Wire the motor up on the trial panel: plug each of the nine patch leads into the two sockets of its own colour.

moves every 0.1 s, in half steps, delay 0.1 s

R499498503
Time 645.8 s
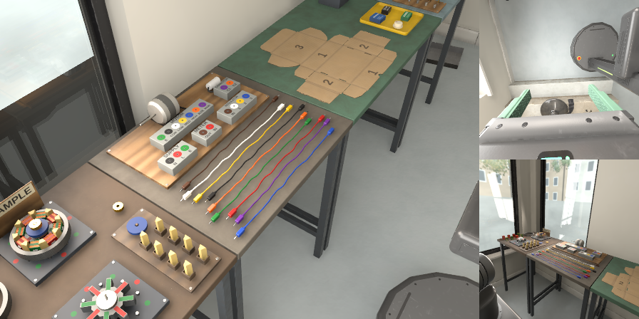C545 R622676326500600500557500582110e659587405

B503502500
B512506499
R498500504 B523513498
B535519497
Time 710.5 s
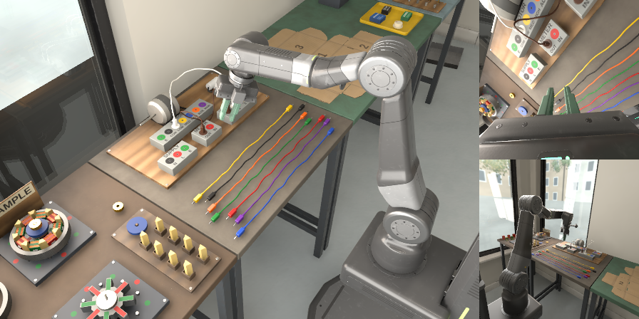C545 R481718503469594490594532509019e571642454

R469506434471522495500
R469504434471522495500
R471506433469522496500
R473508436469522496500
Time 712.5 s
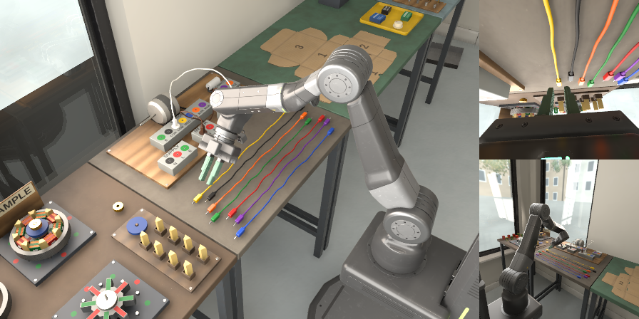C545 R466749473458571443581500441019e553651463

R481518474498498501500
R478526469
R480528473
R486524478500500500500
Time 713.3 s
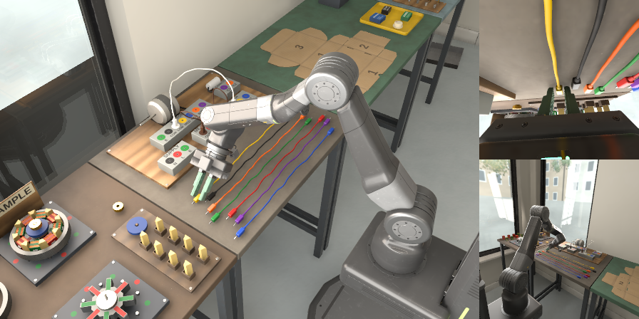C545 R460757465459570442581500442019e546655462

R500498500500500500481
hold
hold
hold
hold
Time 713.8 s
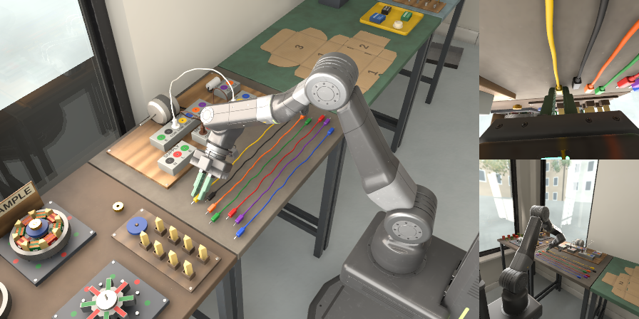C545 R460757465459570442581500442011e546655462

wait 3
R502480506504496500500
R499460513510492501500
R499438520517490504500
R496422527519486504500
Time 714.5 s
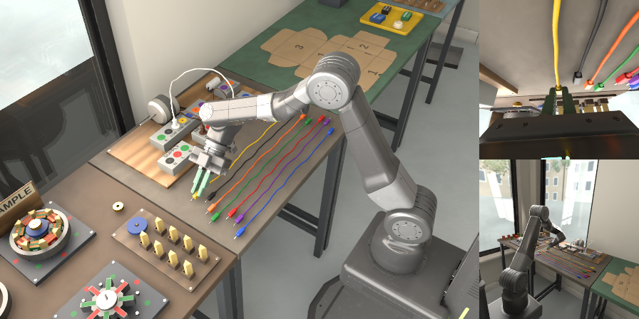C545 R460752467461573444583503445011e549653460

R495408529524484504500
R492404532525482503500
R492404536527480504500
R493414540529478505500
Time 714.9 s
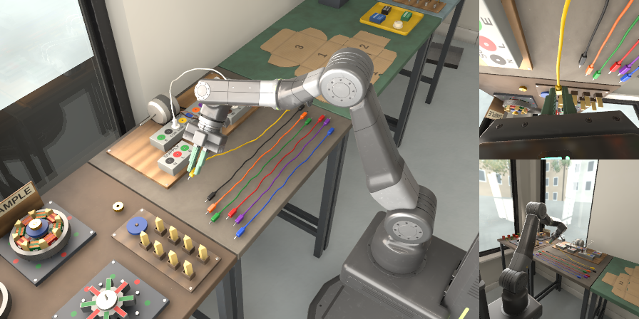C545 R458733474465581453589514457011e554649457

R495430544529478505500
R494448547529480505500
R497466550530480507500
R497476550530478507500
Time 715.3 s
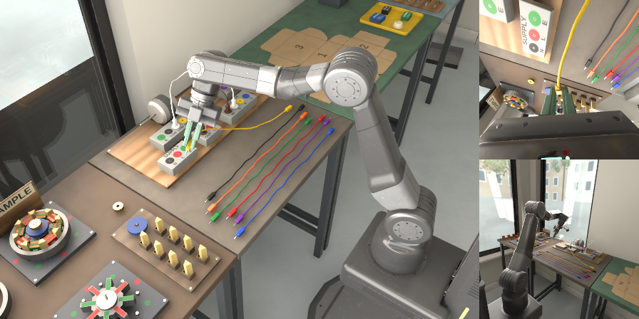C545 R457719484468589466594525476011e554649456

R498482552531478504500
R498486552531478504500
R497488550530478507500
R497488550530478507500
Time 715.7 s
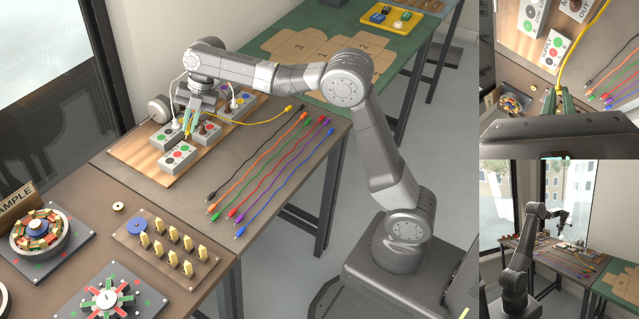C545 R456716495469593482595531499011e553650457

R499488550531480504500
R499486550531480504500
R498486549530478507500
R498488549530478507500
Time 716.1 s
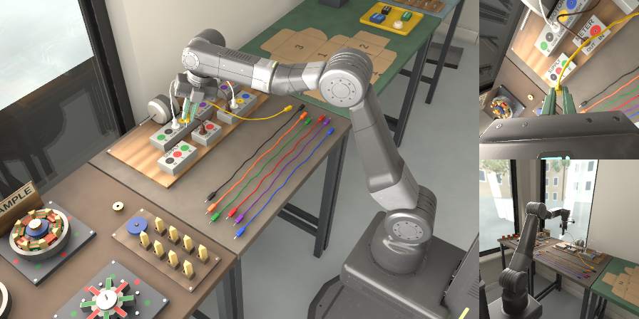C545 R455713506468595498592532521011e553650458

R500488548532480505500
R500488548531480504500
R499488546529478505500
R500488548529478505500
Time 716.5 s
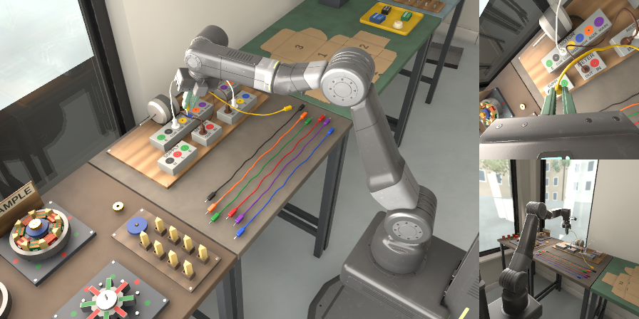C545 R454711516463592514586528542011e554650458

R502488547530478507500
R502488547532480505500
R500490548532480505500
R499496546529478505500
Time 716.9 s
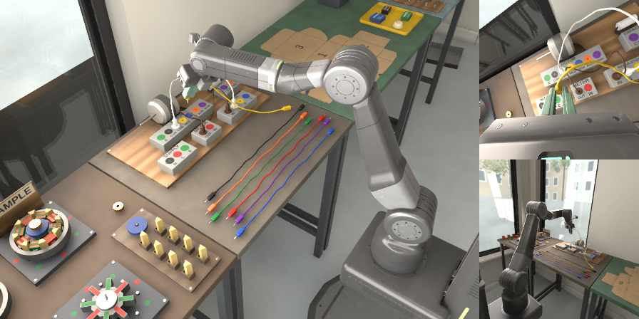C545 R454709526456586528577519561011e556649459

R495518544529478505500
R493546540529480505500
R488570529522484505500
R486580519517488504500
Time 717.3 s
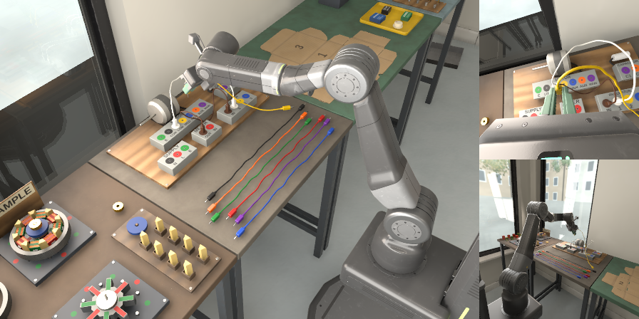C545 R452715536449577537566507575011e554650461

R485586510514492503500
R484582508511494502500
R482572512508494502500
R479558516506496501500
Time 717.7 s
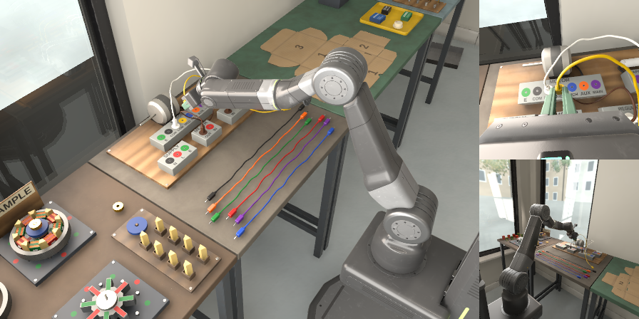C545 R448733538445573541561501579011e547655464

R479538516504498502500
R483518514
R491506508
hold
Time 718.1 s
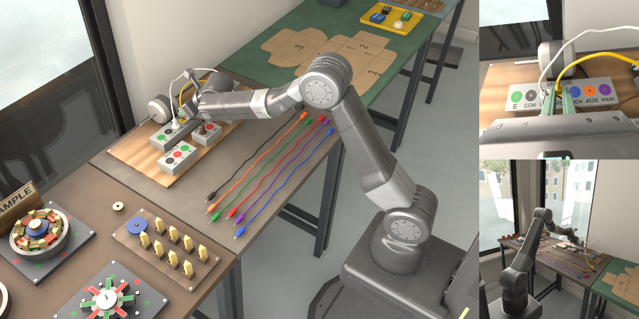C545 R444741542444571542560500580011e543659467

hold
hold
hold
hold
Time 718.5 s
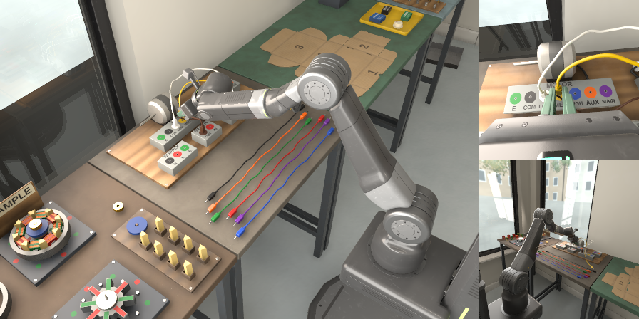C545 R444741542444571542560500580011e543659467

hold
hold
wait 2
R502502499500498500500
R502510499
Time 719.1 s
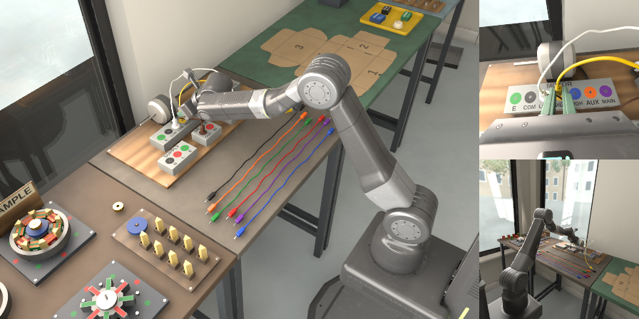C545 R444741542444571542560500580011e543659467

R502518499
R502514499
R502512499
hold
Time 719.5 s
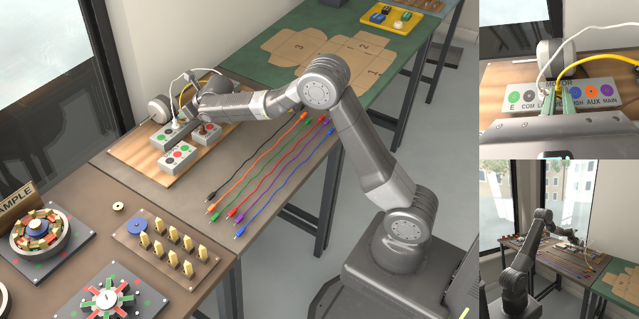C545 R444743542443571542559500581011e542660468

hold
R502512499
R502522499
R502528499
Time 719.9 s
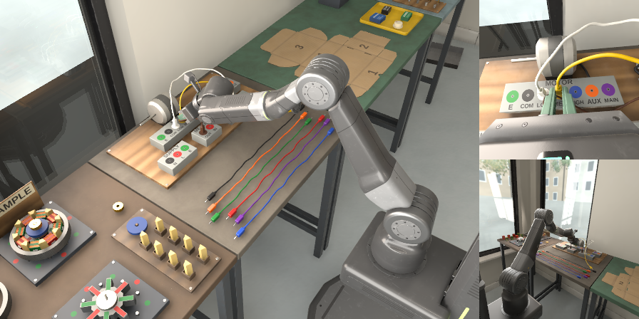C545 R444745542443571542559500581011e542660468

R502532499
R502526499
R502524499
R502514499
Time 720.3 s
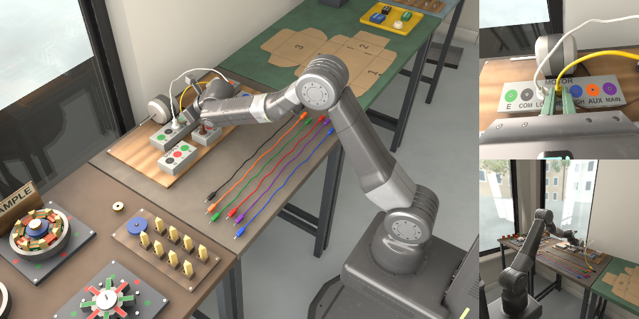C545 R444746542442570542559500581011e541660468

R502504499
R502498499
R502496499
R502494499
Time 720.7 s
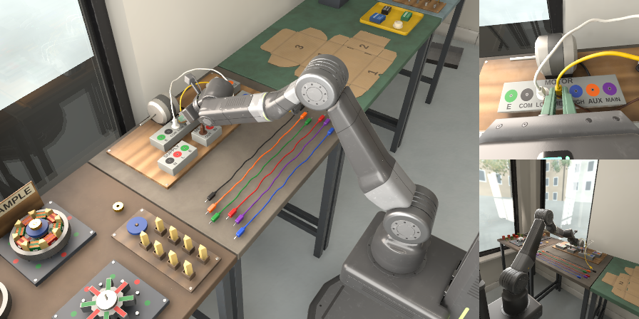C545 R444745542443571541559500581011e542660468

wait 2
R502498499
R502502499501500502510
R502502499501500502508
hold
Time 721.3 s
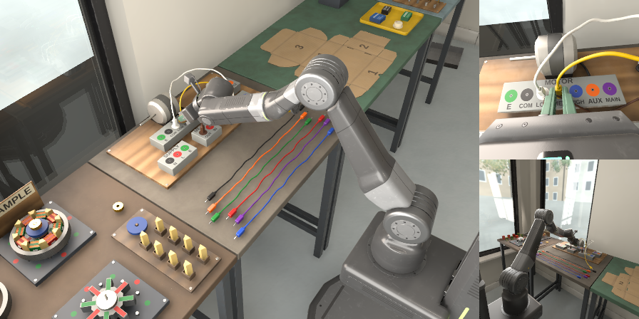C545 R444745542443571542559500581011e542660468

hold
hold
hold
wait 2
R512486492
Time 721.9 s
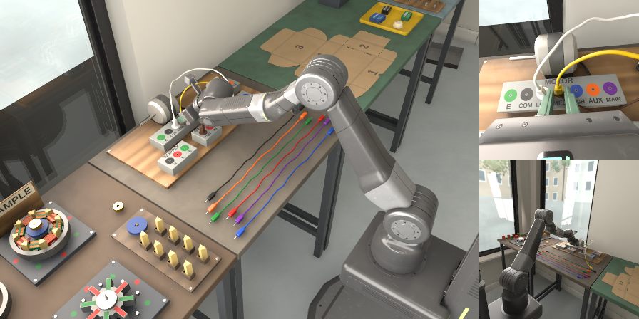C545 R444746542443571542559500581019e541660468

R524470482
R536448474499500498500
R541434471498498494500
R543418470497494488500
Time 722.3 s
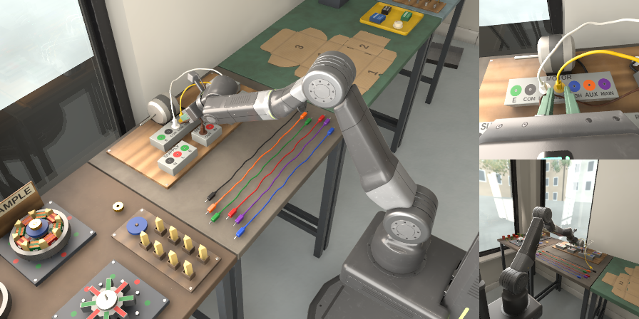C545 R449738538444572541559500581019e549653463

R541410471496492483500
R549410476496490479500
R558420486495488474500
R564446504495486470500
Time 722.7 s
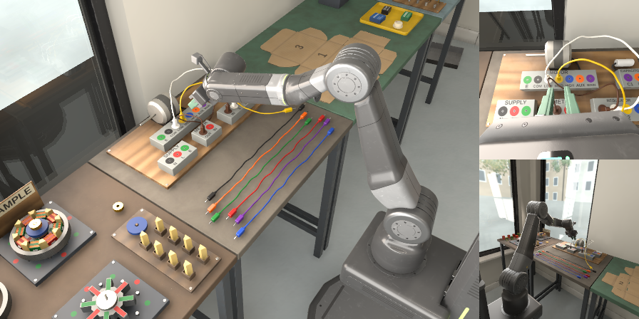C545 R459720532451580536553494585019e560647458

R569474518493486467500
R569494529492486465500
R569502534493486467500
R569508536494484466500
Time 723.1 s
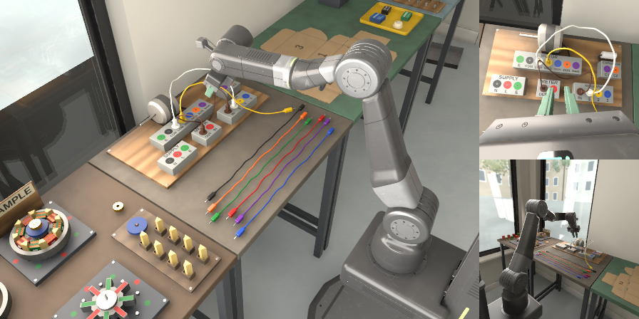C545 R473715537468591527541487590019e561647462

R571508535494484466500
R569508534493486467500
R568508532493486467500
R567508533494486466500
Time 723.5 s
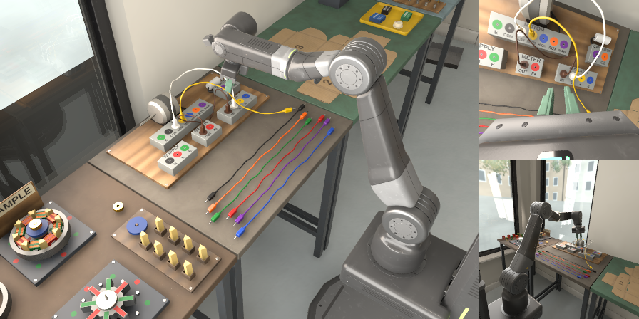C545 R488717544489597520527484595019e559650468

R567508533494484466500
R568508535494484466500
R569508534493486467500
R569506534494486468500
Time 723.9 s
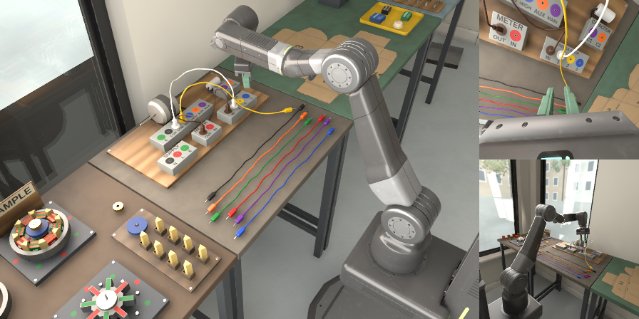C545 R502719552512598516511483598019e556654475

R567508533495484467500
R563514531494484466500
R558524527494486466500
R548538523494486466500
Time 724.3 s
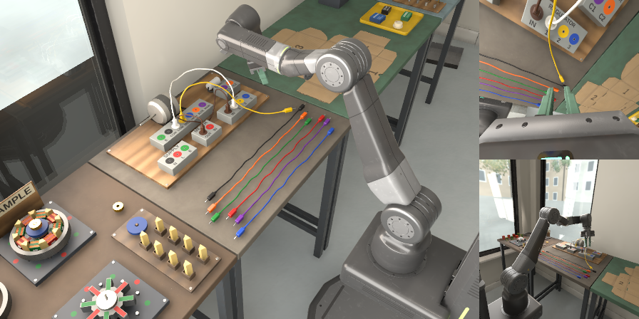C545 R516722559534593513496487599019e554658481

R540554517494484466500
R526570511494484468500
R515578505495486470500
R506578501495490474500
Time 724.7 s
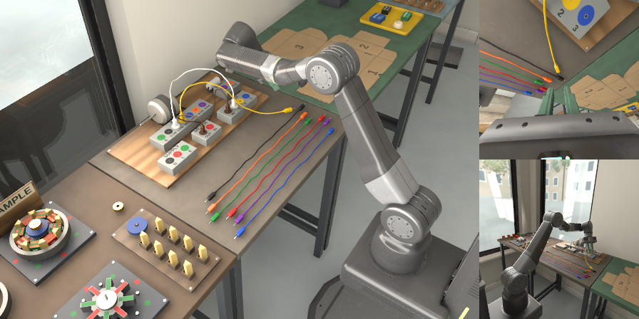C545 R523735562554583514483494598019e547665486

R502568499497490481500
R502550499497492485500
R501532497499496491500
R501516497500498496500
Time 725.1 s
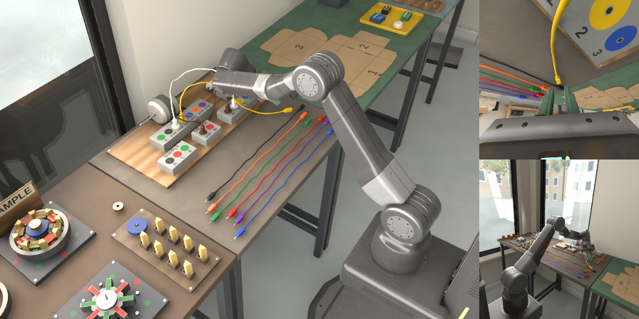C545 R523748563564575516476500597019e541671489

hold
hold
hold
R518508502502494496500
R537518505503488493500
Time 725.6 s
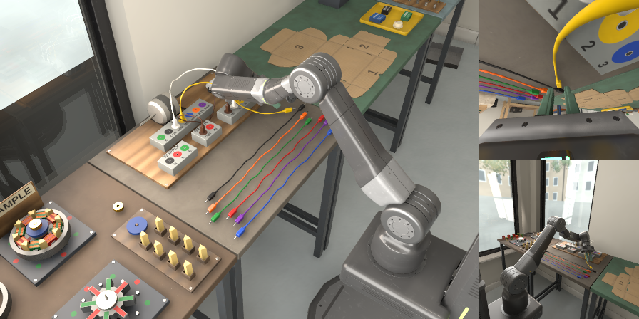C545 R524749563565574517475500597019e542671489

R540524507503488493500
R536526508502492496500
R528526506
R520520506
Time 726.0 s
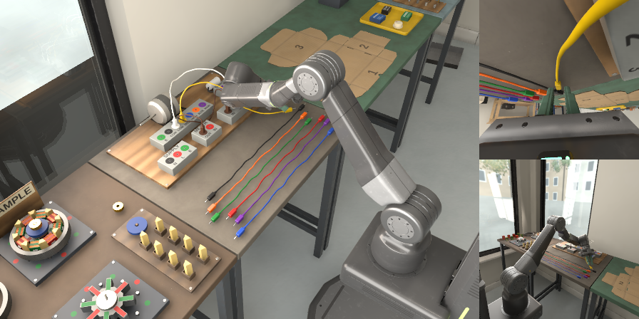C545 R532755564567571523468500595019e544670489

R511512502
hold
R501498497
R501498497500500500481
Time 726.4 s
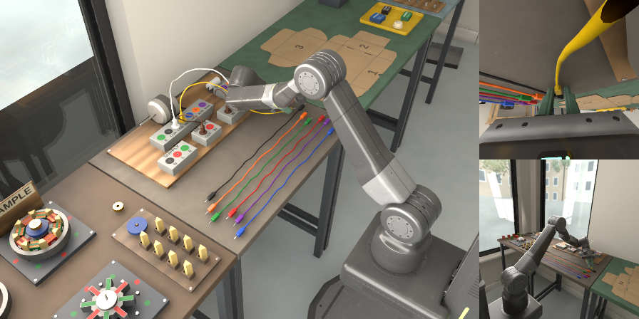C545 R533757565567571523468500595019e544670490

hold
hold
hold
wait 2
R497480499500502504500
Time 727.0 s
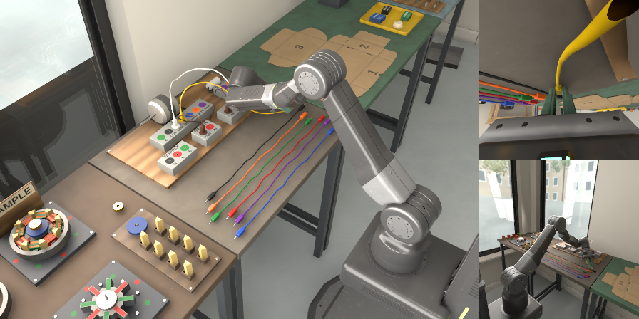C545 R533757565567571523468500595011e544670490

R493458500501504509500
R488432500503506515500
R486418500503508519500
R484404501504512524500
